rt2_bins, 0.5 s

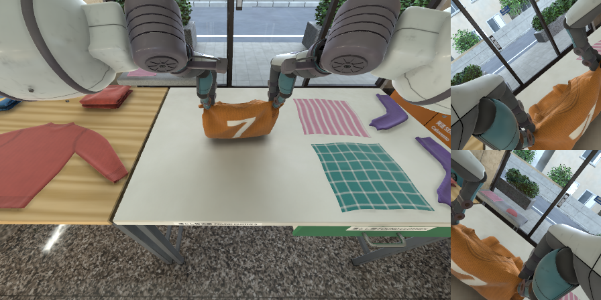R 695 -144 997, 18 4 -98, 96 21 19, 0, tips 20 46 153, 27 64 154, 7 63 154. L 693 51 995, 17 -3 -99, -96 21 -17, 0, tips 21 -45 153, 30 -61 155, 5 -59 154. Base. Head 0 48. Camera 244 0 1275, 67 0 -74, 0 -100 0

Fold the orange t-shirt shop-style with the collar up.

0 169 128 173 131 114 128 254 128 128 128 128 128 128 128 128 128 169 128 173 125 113 129 255 128 128 128 128 128 128 128 128 128 128 128 128 128 128
